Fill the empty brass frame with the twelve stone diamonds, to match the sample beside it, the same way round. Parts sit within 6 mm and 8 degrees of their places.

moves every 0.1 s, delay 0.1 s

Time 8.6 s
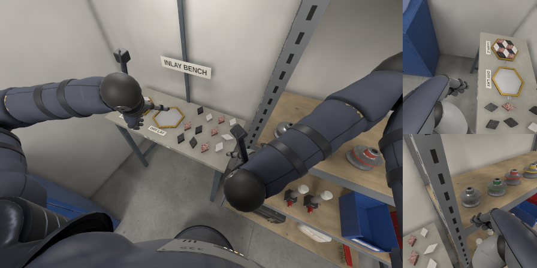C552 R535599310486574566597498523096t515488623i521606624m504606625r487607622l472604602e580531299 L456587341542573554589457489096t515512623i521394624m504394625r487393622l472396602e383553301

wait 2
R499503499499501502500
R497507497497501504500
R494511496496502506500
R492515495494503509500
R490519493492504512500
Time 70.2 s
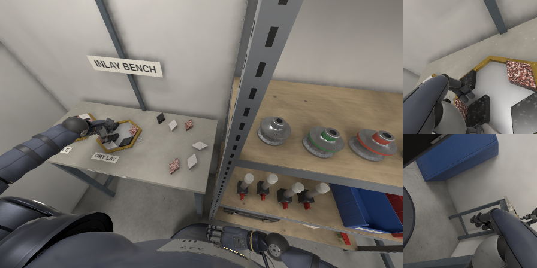C552 R520683260474588540404480481096t515488623i521606624m504606625r487607622l472604602e611608207 L383644360499600502531502405049t515485624i524421626m506421626r490460564l479461557e368579260

hold
hold
L501493500500504500500r500500501l500500501
L504485500500508500500
L515483498500509500500
L528485497500508500500
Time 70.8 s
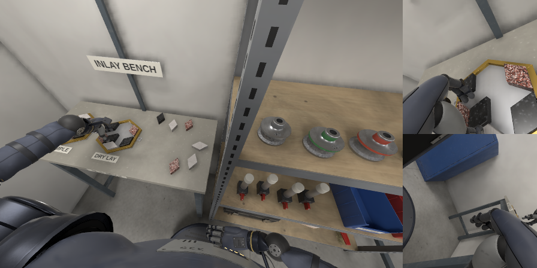C552 R520683260474588540404480481096t515488623i521606624m504606625r487607622l472604602e612608206 L384640360499600503524503403049t515485624i524421626m506421626r490460566l479461560e366575260

L539491496499508500500
L545496496500509500500
L548499496500509500500
L549500496500509500500
L549500496500509499500
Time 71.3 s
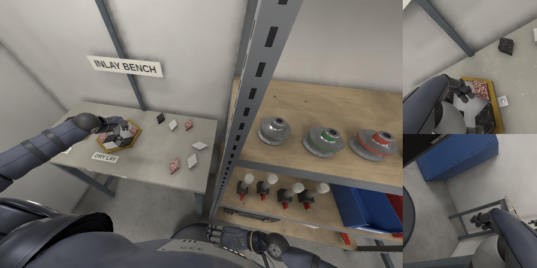C552 R520683260474588540404480481096t515488623i521606624m504606625r487607622l472604602e611608207 L408636357499600502507502400049t515485624i524421626m506421626r490460566l479461560e368577262

L549500496500509499500
L549500496500509500500
L549500495500509500500
L548500495500508500500
L548500496499508500500
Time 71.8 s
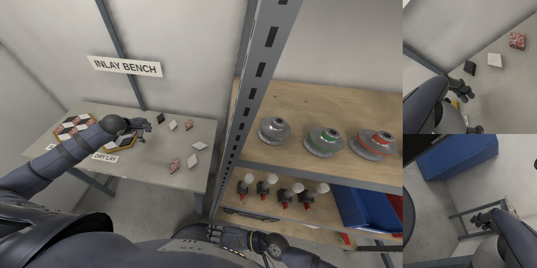C552 R520683260474588540404480481096t515488623i521606624m504606625r487607622l472604602e611608206 L435636355500600502490502401049t515485624i524421626m506421626r490460566l479461560e376592269

L549500496499509499500
L549500496500509499500
L548500495500509500500
L548500495500509500500
L549500496500509499500
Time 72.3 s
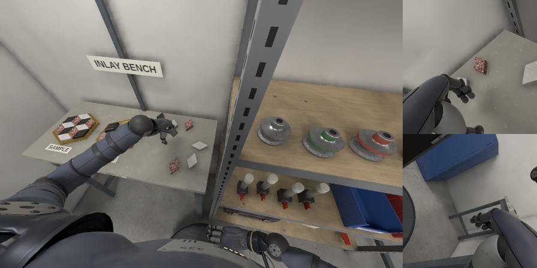C552 R520683260474588540404480481096t515488623i521606624m504606625r487607622l472604602e611608206 L462636352500600502473502404049t515485624i524421626m506421626r490460566l479461560e391604279

L549500496500509499500
L547500496500508500500
L545501496500508500500
L539503496500509500500e524505514
L531504497500509500500
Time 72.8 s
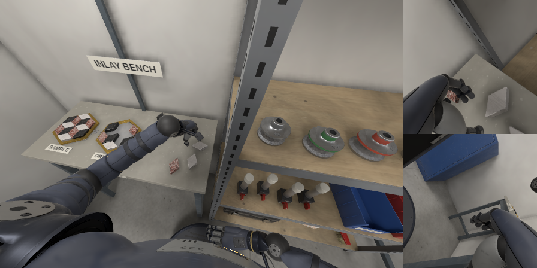C552 R520683260474588540404480481096t515488623i521606624m504606625r487607622l472604602e611608206 L488637350500600501458501409049t515485624i524421626m506421626r490460566l479461560e408612288

L521506498500507499500
L512507499500505499500
L505505499500503500500
hold
hold
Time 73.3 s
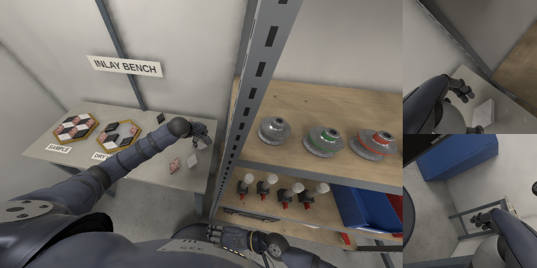C552 R520682260474588540404480481096t515488623i521606624m504606625r487607622l472604602e611608206 L497640349500600501449501414049t515485624i524421626m506421626r490460566l479461560e415613292

L499512500500501499500
L500523500500502499500
L500521500
L500513500t500496500i500504500m500505500
L500507500t500495500i500505500
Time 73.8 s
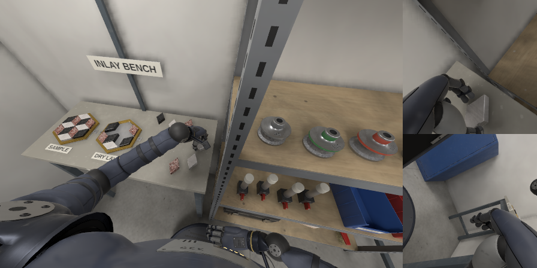C552 R520682260474588540404480481096t515488623i521606624m504606625r487607622l472604602e612608206 L497647349501600501447502415049t515485624i524421626m506421626r490460566l479461560e414614289

L500503500t500495500i500506500m500505500
Lt500496500i500506500m500505500
Lt500498500i500502500m500502500
Lt501492499i499504499m500504499r500500498l500499498
Lt501485497i499506498m500506497r500500497l501500497
Lt501484496i499507498m500507497l501499497
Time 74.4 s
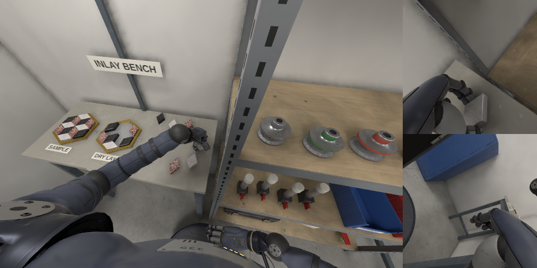C552 R520683260474588540404480481096t515488623i521606624m504606625r487607622l472604602e611608206 L497649349501600501447502415039t515481624i524427626m506427626r490460565l478461559e414615288

Lt501483497i499509499m500508498r500500497l501499497
L500499500t501484497i499509499r500500497
L500493500l500500498
L499486500r500500497l500500498
L493478501500501500500
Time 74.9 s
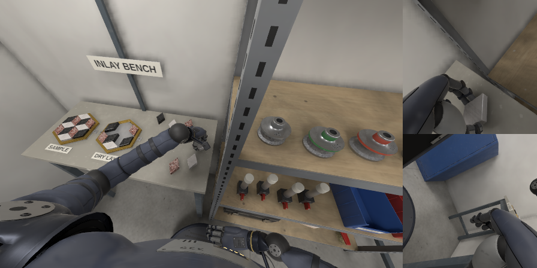C552 R520682260474588540404480481096t515488623i521606624m504606625r487607622l472604602e611608206 L496647349501600501447502415037t515480624i523428626m506428625r490460561l479460555e414615288

L484475503500502500500r500499497l500499498
L470481505500502500500
L458490507500502500500
L454496507500502500500r499499498l500499498
L453498508500502500500
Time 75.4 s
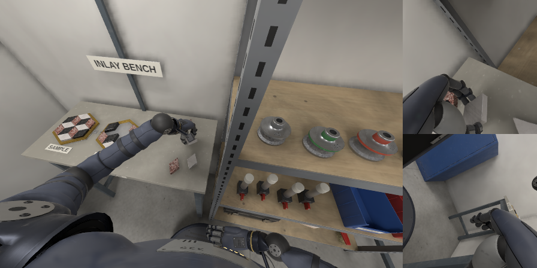C552 R520682260474588540404480481096t515488623i521606624m504606625r487607622l472604602e611608206 L481638352501600502444502417037t515480624i523428626m506428625r490459558l479459552e403608289

L453499508500502500500
L453500508500502500500
L453500508500502500500r500499499
L453500508500502500500
L453500508500502500500
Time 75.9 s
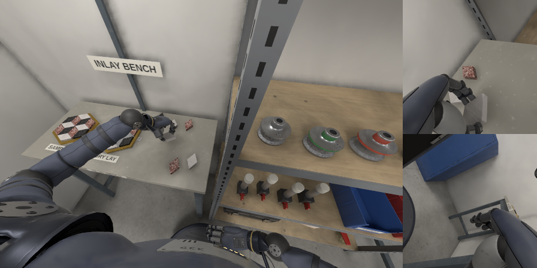C552 R520682260474588540404480481096t515488623i521606624m504606625r487607622l472604602e612607206 L455638356501600502441502419037t515480624i523428626m506428625r490458556l478458551e385596281

L453500508500502500500
L453499508500502501500
L453499508500502501500
L453500507500502500500
L453500508500502500500
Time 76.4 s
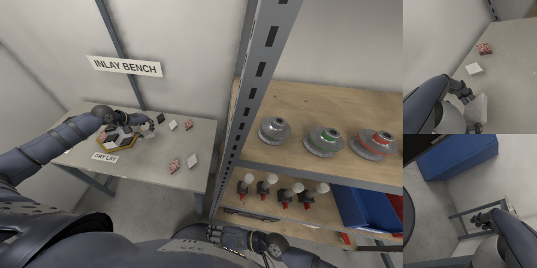C552 R520682260474588540404480481096t515488623i521606624m504606625r487607622l472604602e612607206 L429638361501600502438502422037t515480624i523428626m506428625r490457556l478458551e373582274

L453500508
L455500507500502500500
L461502506
L469503505500502501500
L479505503500502501500
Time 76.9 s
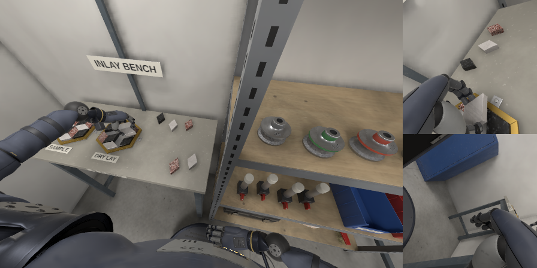C552 R520682260474588540404480481096t515488623i521606624m504606625r487607622l472604602e612608206 L405638365501600502435502424037t515480624i523428626m506428625r490457556l478458551e370576272

L488505502
L495503501500501500500
hold
hold
hold
L501504499
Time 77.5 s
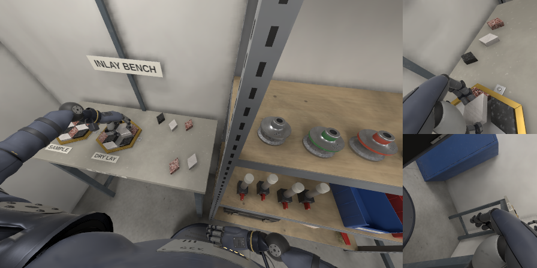C552 R520682260474588540404480481096t515488623i521606624m504606625r487607622l472604602e612608206 L400640366501600502434502425037t515480624i523428626m506428625r490457556l478458551e371578272

L501508499499501500500
L502507499
L502504500500500500500
L502503500
L501503499
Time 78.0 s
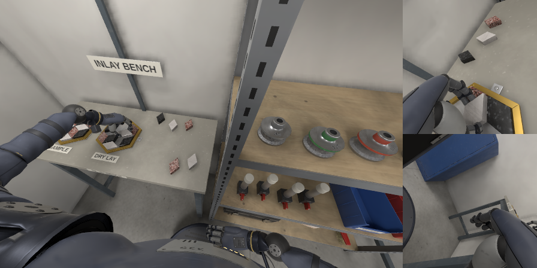C552 R520682260474588540404480481096t515488623i521606624m504606625r487607622l472604602e612607206 L401643365501600501433501426037t515480624i523428626m506428625r490457556l478458551e371580272

hold
hold
hold
Lt500492499i500504499m500504499
Lt500499500i500501500m500501500
L500499500t500501500i500498500m500498500
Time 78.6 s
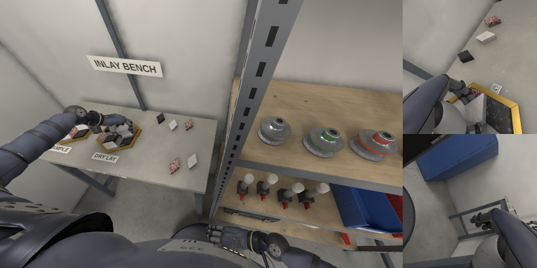C552 R520682260474588540404480481096t515488623i521606624m504606625r487607622l472604602e612608206 L401644365501600501433502426038t515481624i524428626m506428626r490457556l478458551e371580272

L500497500t500502500i500497500m500497500
L501490499500504500500t500503500i500496500m500496500
L504485497500507500500t500504500i500495500m500495500r500501502l500501501
L513484492500508500500r500502506l501502505
L523485486500508500500r500501505l500501504e494487496
